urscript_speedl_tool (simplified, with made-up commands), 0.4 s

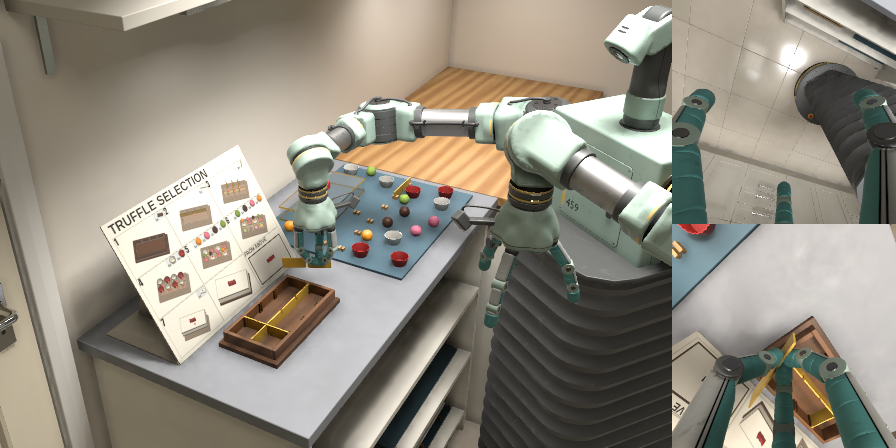R -38 843 1313, 5 100 2, -10 2 -99, 0, tips 0 -9 146, 5 3 146, -6 3 145. L 265 628 890, 0 100 0, -40 0 92, 142, tips 0 82 147, 71 -41 147, -71 -41 147. Base. Camera 1786, 0 50 87, 100 0 0

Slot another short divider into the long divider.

right: speedl(in_tool([-0.052, 0.210, 0.010, -0.02, 0.05, 0.65]), a=5)
right: rq_move(239)
right: set_thumb([0.000, 0.000, 0.000])
right: set_index([0.003, -0.001, 0.002])
right: set_middle([-0.003, -0.001, 0.002])
left: speedl(in_tool([0.000, -0.002, 0.000, 0.00, 0.00, 0.00]), a=5)
left: rq_move(0)
left: set_thumb([0.000, 0.000, 0.000])
left: set_index([0.000, 0.000, 0.000])
left: set_middle([0.000, 0.000, 0.000])
set_base([0.000, 0.000, 0.000])
